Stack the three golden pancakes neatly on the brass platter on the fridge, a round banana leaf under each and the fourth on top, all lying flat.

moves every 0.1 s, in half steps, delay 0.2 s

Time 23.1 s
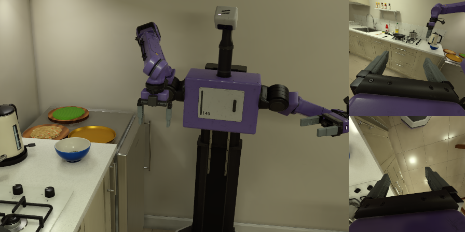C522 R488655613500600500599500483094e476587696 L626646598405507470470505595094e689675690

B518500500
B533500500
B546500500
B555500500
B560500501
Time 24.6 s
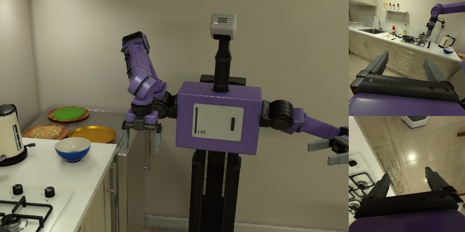C522 R480655562500600500599500484094e468588644 L618646547405507470470505595094e681675641

B501500461
R496502498 B501500453
B500500446
R498498506 L498498504 B499500439
B500500433
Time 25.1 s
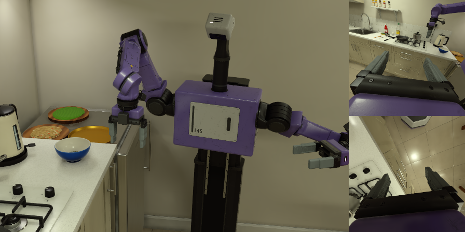C522 R465655573500600500596500471094e465587655 L600646539402507483483505598094e677675626

B500500427
B500500423
R498502500 L498500498 B500500420
B500500418
B500500417
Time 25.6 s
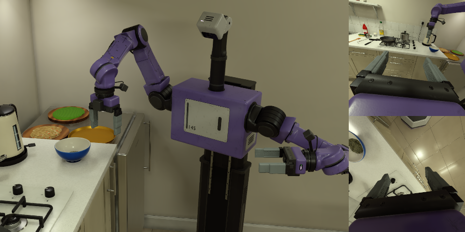C522 R443655600500600500585500447094e463587678 L564646532401507509509505599094e661675597

B500500417
B500500418
B500500421
B500500424
B500500429
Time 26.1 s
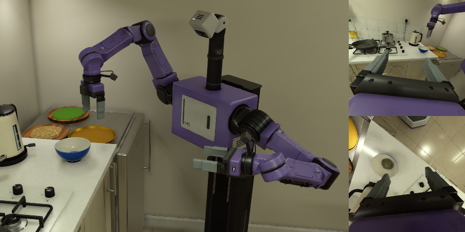C522 R426655638500600500564500424094e469587706 L521646536408507539539505592094e633675568

B500500434
B500500441
B500500448
B500500456
L502500500 B500500464
